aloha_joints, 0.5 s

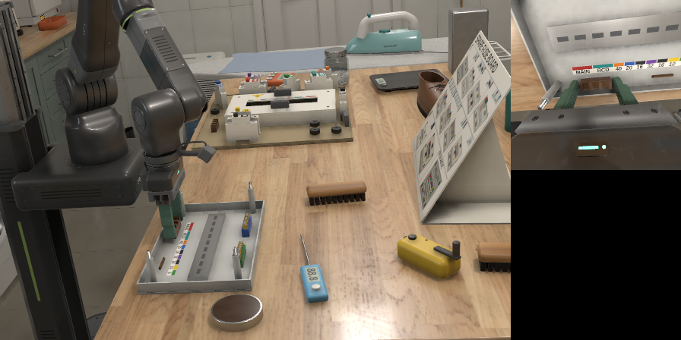R joints 48 45 91 0 44 -48, 334 -408 884, 0 0 -100, 0 -100 0, 62. Torso joints 481. Base. Camera 652 -1546 1460, -12 92 -38, 99 9 -10
[0.845, 0.786, 1.580, 0.000, 0.775, -0.841, 0.57, 0.481, 0.000, 0.000, 0.000]

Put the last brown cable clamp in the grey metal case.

[0.822, 0.618, 1.570, 0.000, 0.951, -0.818, 0.57, 0.481, 0.000, 0.000, 0.000]
